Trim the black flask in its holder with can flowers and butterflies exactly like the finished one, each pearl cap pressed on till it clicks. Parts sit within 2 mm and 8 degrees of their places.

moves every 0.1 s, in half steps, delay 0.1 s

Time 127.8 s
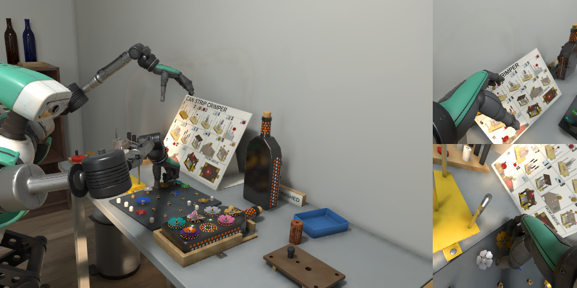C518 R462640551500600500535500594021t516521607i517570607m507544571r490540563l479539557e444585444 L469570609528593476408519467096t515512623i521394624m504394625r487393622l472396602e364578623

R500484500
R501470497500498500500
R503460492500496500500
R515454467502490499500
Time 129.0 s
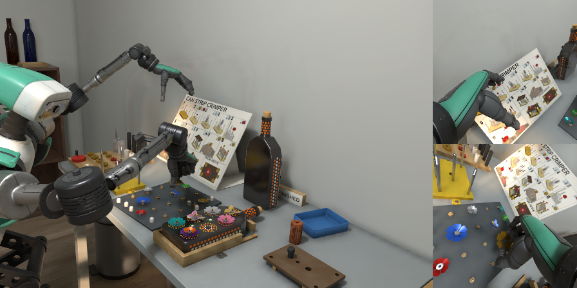C518 R477624518500600500515500599021t517521606i517571608m507544571r490540562l479539556e439587421 L469570609528593476408519467096t515512623i521394624m504394625r487393622l472396602e364578623

R545492409500490500500e483514464 Le496498500
R545492409500490500500e484510470
R544494407500488500500e484506474
R544500407498488501500
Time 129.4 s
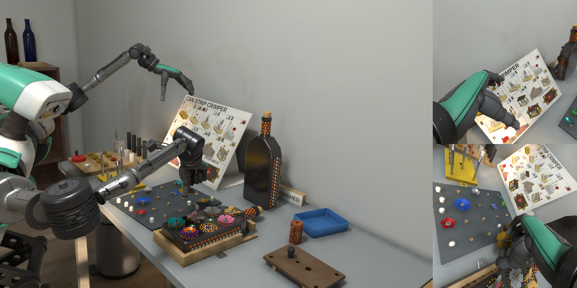C518 R487622499500600500507500600021t517521606i517571608m507544571r490540562l479539556e435590413 L469570609528593476408519467096t515512623i521394624m504394625r487393622l472396602e364578623

R545500409498488501500
R545504409498486501500
R544502411500486500500
R538504421500484500500
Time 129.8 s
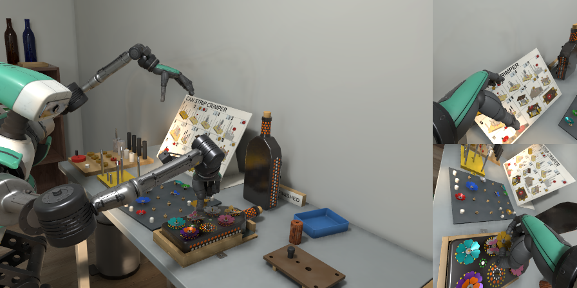C518 R497622479500600500497500600021t517521606i517571608m507544571r490540562l479539556e433593410 L469570609527593476408519467096t515512623i521394624m504394625r487393622l472396602e364578623

R529506435499484498500
R519512458497488499500
R510514481e503496505
R504510495
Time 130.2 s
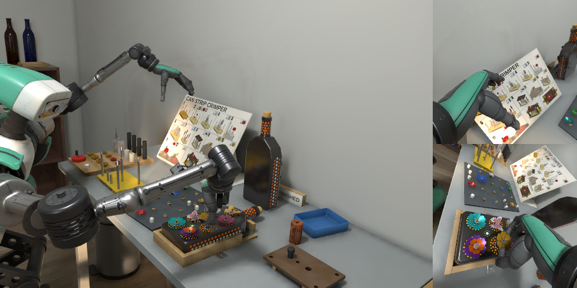C518 R502624467500600500488500599021t517521606i517571608m507544571r490540562l479539556e434594412 L469570609528593476408519467096t515512623i521394624m504394625r487393622l472396602e364578623

hold
hold
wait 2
R499502498500502500500
R499504498500504500500
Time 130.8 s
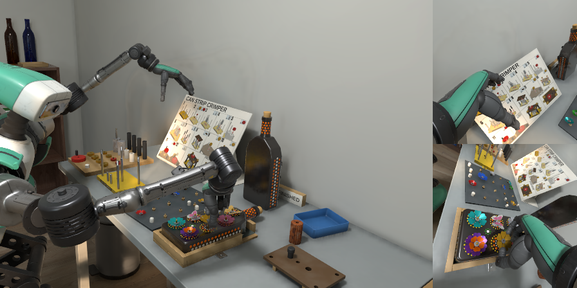C518 R503625467500600500488500599021t517521606i517571608m507544571r490540562l479539556e434593412 L469570609528593476408519467096t515512623i521394624m504394625r487393622l472396602e364578623

R499504498
R499502498
R499504498
R500506500
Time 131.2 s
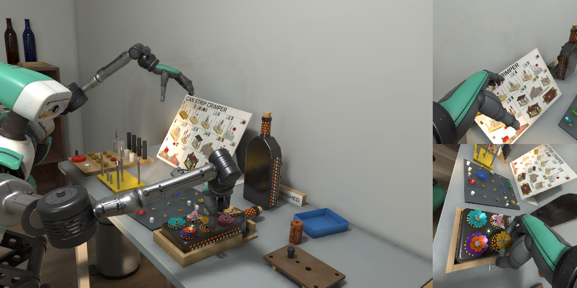C518 R502626467500600500489500599021t517521606i517571608m507544571r490540562l479539556e434594411 L469570609528593476408519467096t515512623i521394624m504394625r487393622l472396602e364578623

hold
hold
hold
R498504501
R498510501
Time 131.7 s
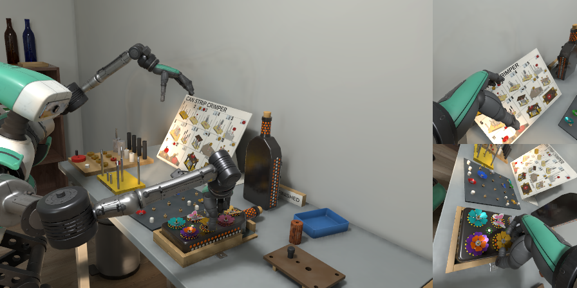C518 R502627467500600500489500599021t517521606i517570608m507544571r490540562l479539556e434594411 L469570609528593476408519467096t515512623i521394624m504394625r487393622l472396602e364578623

R500512500
R500508500t499501500
Rt500501500i500499500
Rt500499500i500501500
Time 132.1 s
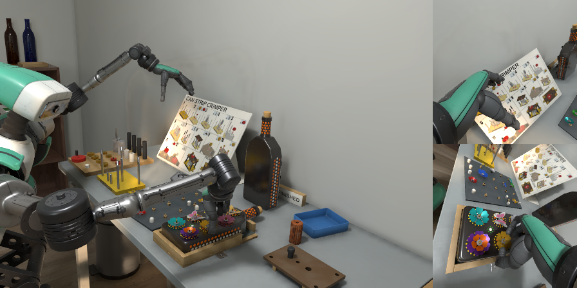C518 R502629467500600500489500599021t517521606i517570608m507544571r490540562l479539556e434595411 L469570609528593476408519467096t515512623i521394624m504394625r487393622l472396602e364578623

R500500500t500498500i500502500
Rt500497500i500503500
Rt499495501i499506500m500500501r500500501l500500501
Rt499498500m500500502r500500502l500500502
